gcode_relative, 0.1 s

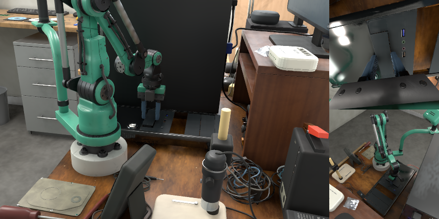R 200 56 60, -1 0 -100, 71 -71 0, 30. Camera -305 -656 481, 56 72 -42, 80 -60 4

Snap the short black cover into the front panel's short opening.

G91 G1 X-0.1 Y0.0 Z-1.8 A0.0 B0.0 C0.0 S24.8
